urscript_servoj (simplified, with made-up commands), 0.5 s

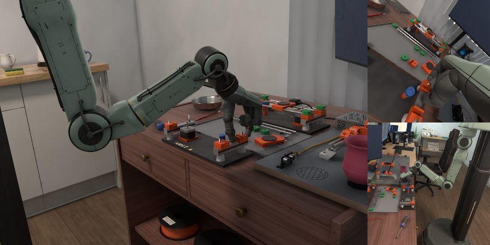R joints 19 1 118 14 -84 -20, 547 -91 73, 0 0 -100, 100 7 0, 28, tips 19 23 148, 20 86 150, 8 53 88, -13 49 80. Torso joints 605. Base. Camera -92 -809 412, 50 81 -30, 84 -54 -6
servoj([0.3298, 0.0238, 2.0526, 0.2360, -1.4694, -0.3500])
rq_move(194)
set_thumb([0.019, 0.023, 0.148])
set_index([0.020, 0.086, 0.150])
set_middle([0.008, 0.053, 0.088])
set_ring([-0.013, 0.049, 0.080])
set_torso([0.605])
set_base([0.000, 0.000, 0.0000])

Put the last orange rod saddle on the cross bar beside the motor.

servoj([0.1761, 0.0772, 2.0621, 0.0487, -1.4972, -0.2108])
rq_move(208)
set_thumb([0.020, 0.030, 0.148])
set_index([0.020, 0.082, 0.149])
set_middle([0.008, 0.053, 0.089])
set_ring([-0.013, 0.049, 0.079])
set_base([0.000, 0.000, 0.0003])
